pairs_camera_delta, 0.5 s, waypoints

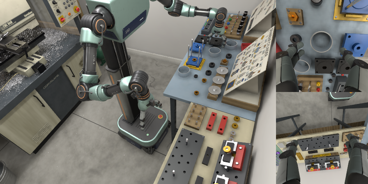R 63 117 923, 26 68 69, 56 -68 46, 126, tips 0 -75 146, 12 74 147, -12 74 147. L 602 -376 1458, 14 66 74, -86 -29 42, 97, tips 0 58 146, 12 -57 147, -12 -57 147. Base. Camera 1866, -15 -66 -74

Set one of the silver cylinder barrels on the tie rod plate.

R: position x=+0 y=+0 z=+0 | L: position x=+12 y=+46 z=+52 rotation rx=+0.3 ry=+0.4 rz=-0.3 grip=+1 thumb thumb_x=+0 thumb_y=+0 thumb_z=+0 index index_x=+0 index_y=+0 index_z=+0 middle middle_x=+0 middle_y=+0 middle_z=+0 | base forward=+0 left=+0 turn_left=+0.0
